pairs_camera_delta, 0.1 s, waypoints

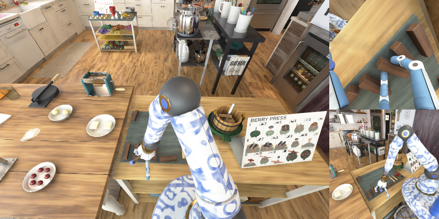R -117 269 796, -24 54 80, -23 -84 50, 96, tips 0 -116 123, 23 13 147, -23 13 147. Base. Camera 796, 0 -68 -74

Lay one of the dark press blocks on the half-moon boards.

position x=+0 y=+0 z=-1 rotation rx=+1.0 ry=-0.1 rz=+0.1 grip=-3 thumb thumb_x=+0 thumb_y=-1 thumb_z=+0 index index_x=-4 index_y=-2 index_z=+0 middle middle_x=+4 middle_y=-2 middle_z=+0 | base forward=+0 left=+0 turn_left=+0.0
